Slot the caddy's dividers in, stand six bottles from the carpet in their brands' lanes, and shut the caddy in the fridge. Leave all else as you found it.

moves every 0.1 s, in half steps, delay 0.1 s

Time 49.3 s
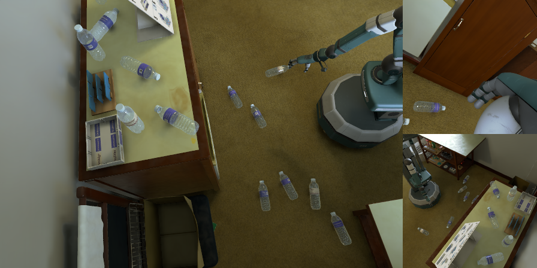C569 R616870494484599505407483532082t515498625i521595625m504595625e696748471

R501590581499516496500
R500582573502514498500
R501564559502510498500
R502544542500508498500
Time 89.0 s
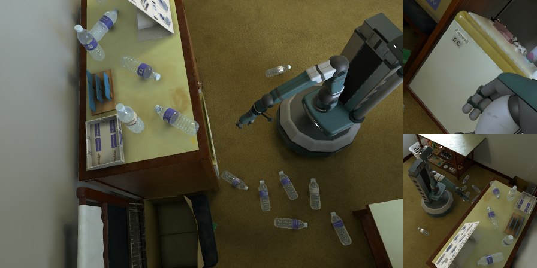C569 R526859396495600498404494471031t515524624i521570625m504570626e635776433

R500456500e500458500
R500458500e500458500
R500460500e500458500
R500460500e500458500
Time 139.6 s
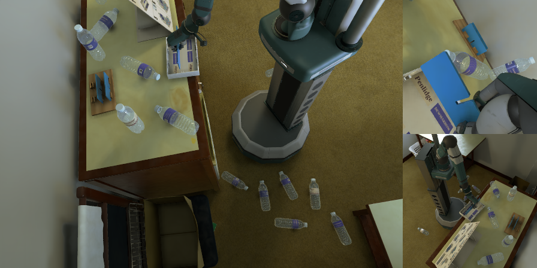C569 R449740447490596527402495482000t515539624i521554626m504552625e514608437

R502524500502498500500
R504528502
R504526502
R502522502
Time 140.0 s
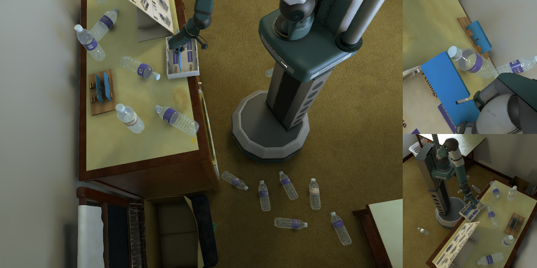C569 R450746447490596527402495481000t515539624i521554626m504552625e509612438

R502518500
R502518500
R500520502
R498514502
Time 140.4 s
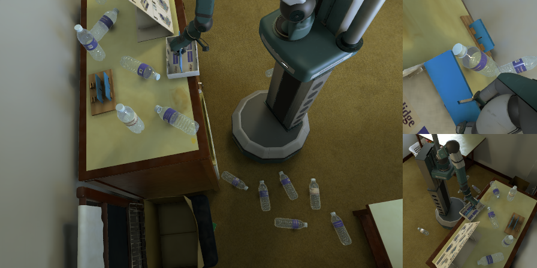C569 R450749447490596527402496481000t516539624i521554625m504553625e506614438

hold
hold
hold
hold
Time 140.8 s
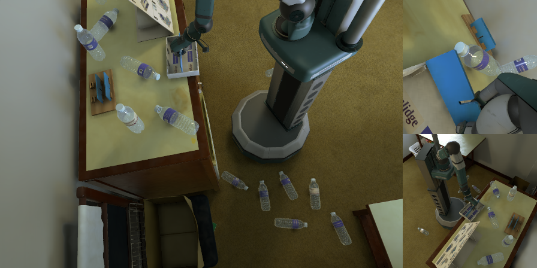C569 R450750447490596527402496481000t516539624i521554625m504552625e506614438

hold
R498494498
R496486498
R496472498
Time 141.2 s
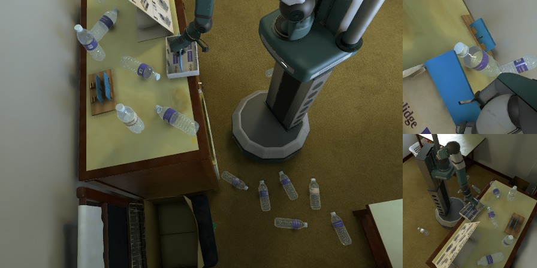C569 R450748447490596527402495481000t516539624i521554625m504553625e507613438

R500460500
R500454500
R500456500
R500466500
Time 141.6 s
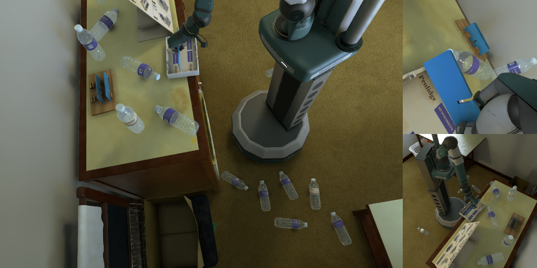C569 R450739446490596527402495481000t516539624i521554626m504552625e515607437

R500478500
hold
hold
hold
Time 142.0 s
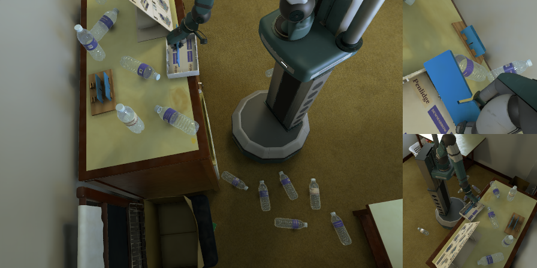C569 R450736446490596527402495481000t516539624i521554626m504552625e517605436

R498506500
R498516500500498498500
R498526502502498498500
R502532506502498498500
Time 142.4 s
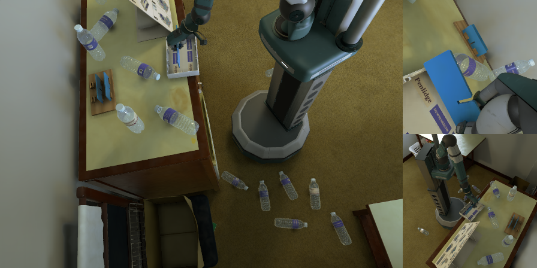C569 R449740447491596528402497480000t516539624i521554626m504552625e514607437

R504530506
R504526504502500498500
R502522502
R500518502
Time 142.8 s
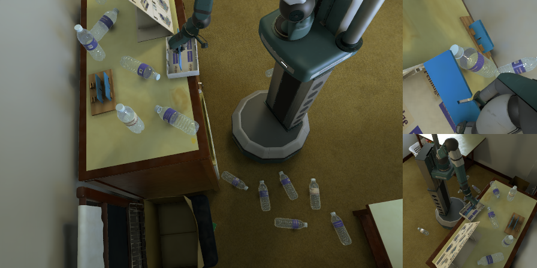C569 R450746448492596528402498479000t516539624i521554626m504552625e510611438

R500516500
R500516500500500500500m500496498
R500522500
R500524500
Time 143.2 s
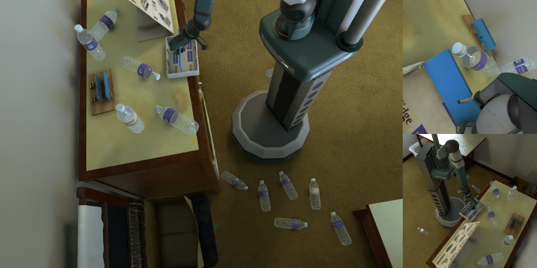C569 R450748448492595529402498479000t516539624i521554625m504552625e507613438

R500520500
R500516498
hold
R500510500
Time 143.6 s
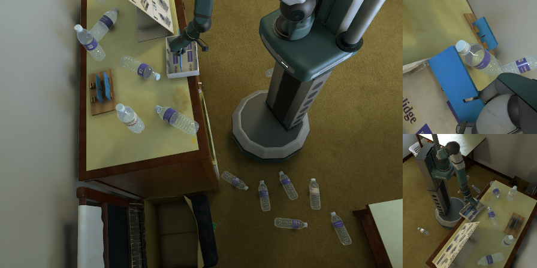C569 R450750448492595529402498479000t516539624i521553625m504552624e506615438

hold
Rt501513495i499496498
R500504498
R498498498
R494490499
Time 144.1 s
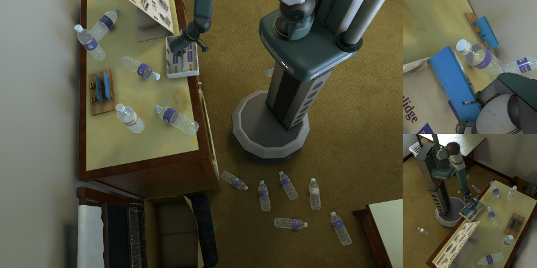C569 R450750448492595529402498479000t516539624i521553625m504552624e506615438

R496480498
R500472498
R500470498
R500470500
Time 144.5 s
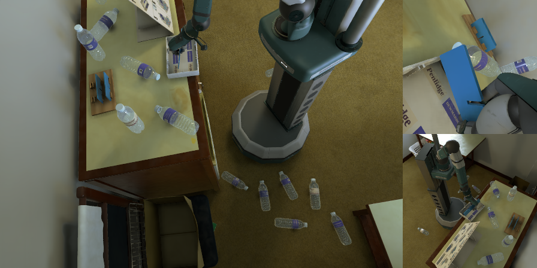C569 R449746448492596528402498479000t516540624i520554625m504552625e510611438

R500476500t499512496i500493498
R500484500
hold
hold
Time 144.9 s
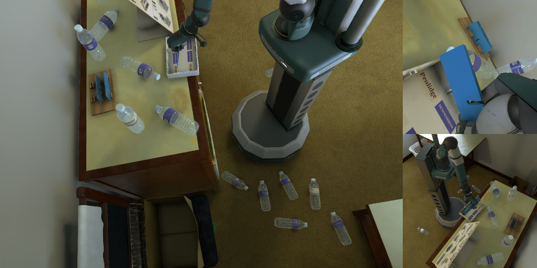C569 R449741447492596528402498479000t516540624i521554625m504552625e513609437

hold
R508496505502498496500
R521490510503496490500
R542484521507494483500
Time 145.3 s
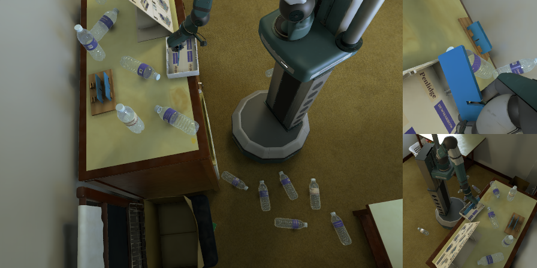C569 R451741448494595529402500478000t516540624i521554625m504552625e515607437

R561480531508494477500
R569480538508492473500
R569484538508492471500
R553492532504494478500
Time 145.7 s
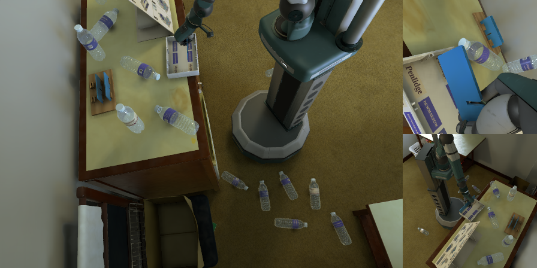C569 R464737455508593535405518474000t516540624i521554625m504552625e524601439

R536498521503496486500
R519500512501498492500
hold
hold
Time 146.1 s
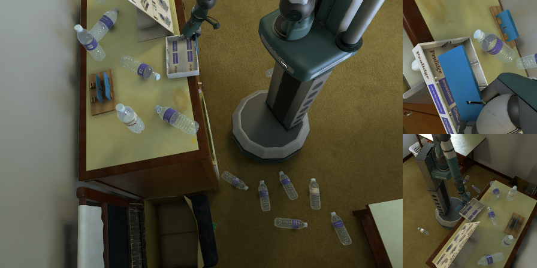C569 R471736458516592537408527471000t516540624i521554625m504552625e526600440

hold
hold
B509500500
B524500500
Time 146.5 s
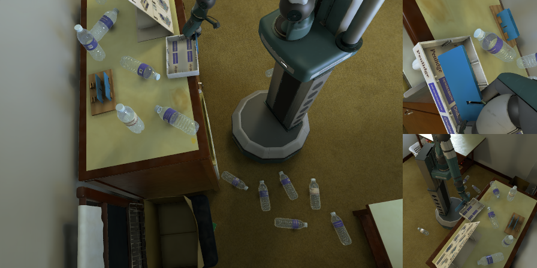C569 R470736458516592536408527472000t516540624i521554625m504552625e525600439

B539500500
B546500500
B544500499
Rt498512496i500494498m500497499 B534500499
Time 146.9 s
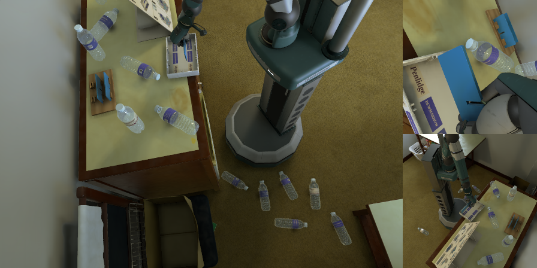C569 R454737449516592537408528472000t516540624i521554625m504552625e509600431

B518500500
hold
hold
hold
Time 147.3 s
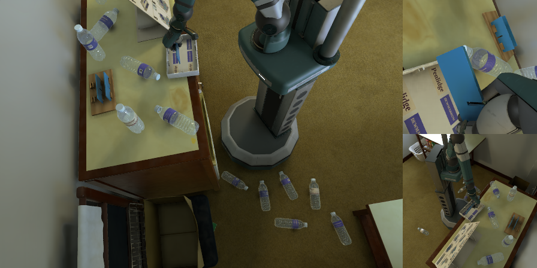C569 R450736447516592537408527472000t515541624i522554626m504553625e505600429

hold
hold
hold
R502506502500502502500
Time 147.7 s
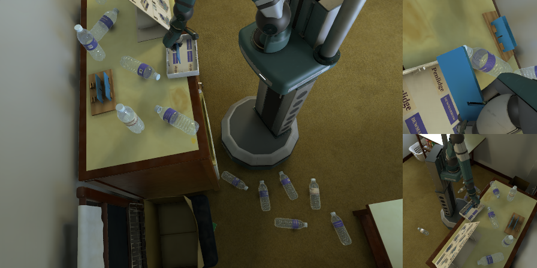C569 R450736447516592537408527472000t515541624i522554626m504553625e505600429

R502516502498506504500
R504528502499508506500
R506534503499508508500
R504532504m501495498
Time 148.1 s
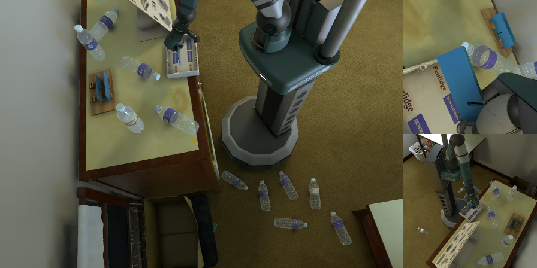C569 R451742448514593535406523476000t515541624i522554626m504553625e501603430

R502528502500502502500
R500522500
R500514500
hold
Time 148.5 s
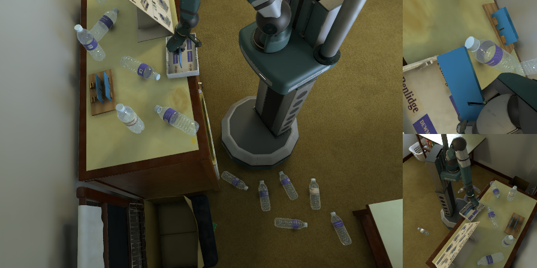C569 R451747448513593535405522477000t515541624i522554626m504553626e496606432

hold
hold
R500502500500502502500
R500506500
R500510500500500502500
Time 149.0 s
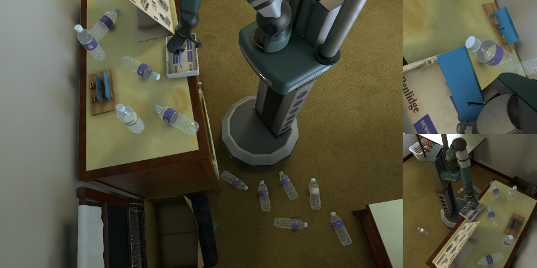C569 R451747448513593535405521478000t515541624i522554626m504553626e496607432

R500514500500500502500
R500516500
R500516500
R500514500
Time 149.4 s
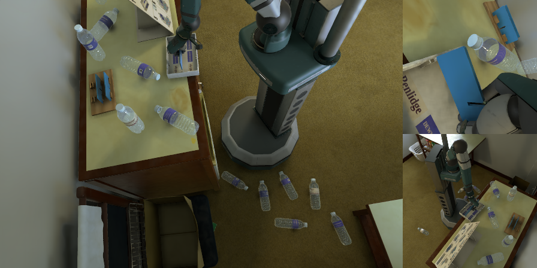C569 R451750448512593535405521478000t515541624i522554626m504553626e493609433

R498514498
R500516498
R500516500
R500512500
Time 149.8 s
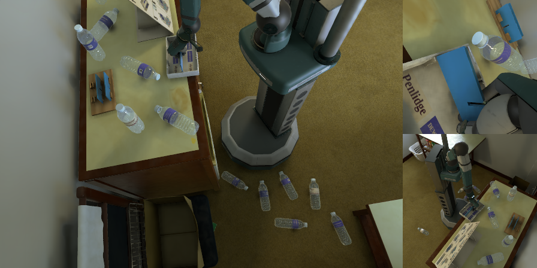C569 R451754448512593535405521478000t515541624i522554626m504553626e490612434

R500508500
R500504500
hold
hold
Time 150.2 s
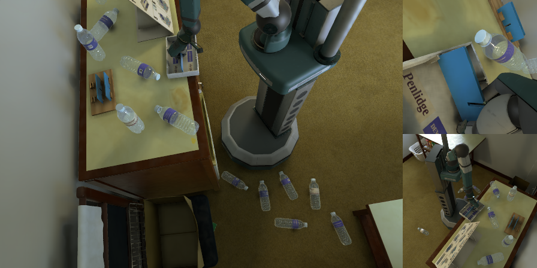C569 R451755448512593535405520478000t515540624i522553625m504553626e489613434

Rt500506498i500498499m500497499
Rt500501500i500501500m500500501
Rt500498500i500502500m500502500
Rt500496500i500505500m500505500
Rt500492499i500509500m500510500
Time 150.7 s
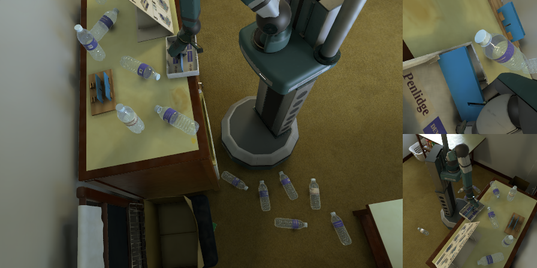C569 R451755448512593535405520478001t515538625i521554625m504554626e489613434

Rt500492500i500510501m500508500
Rt500496500i500510501
Ri500509501m500501499
Ri500508501
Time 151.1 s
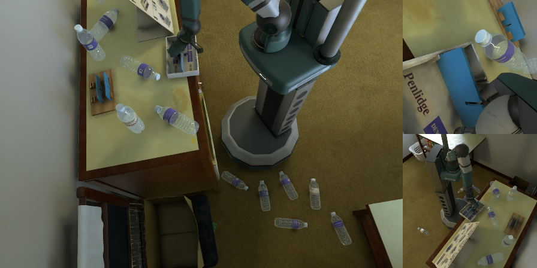C569 R451755448512593535405520478015t515531624i521560624m504563626e489613434

Ri500507502
Ri500507502
hold
Ri500507502
R498500502i500506503
R498492502
